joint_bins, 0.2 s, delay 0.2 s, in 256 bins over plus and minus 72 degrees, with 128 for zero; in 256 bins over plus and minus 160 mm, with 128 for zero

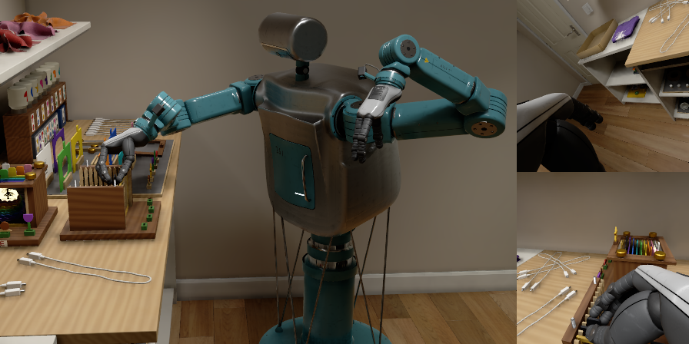R joints 94 6 -66 77 30 -78 112, 707 48 139, 37 57 -74, 83 -56 -2, 9, tips 16 36 123, 24 60 126, 7 61 125. L joints 92 123 -33 130 103 -91 39, 297 469 246, 0 0 -100, -91 -42 0, 96, tips 15 12 123, 21 -106 124, 4 -106 125. Torso joints 180. Base. Camera 1284 1536 638, -53 -80 -30, -84 55 1

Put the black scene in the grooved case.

128 128 128 128 128 128 128 48 128 127 129 128 128 128 128 128 128 128 128 128 128 128 128 128 255 128 128 128 128 128 128 128 128 128 128 128 128 128
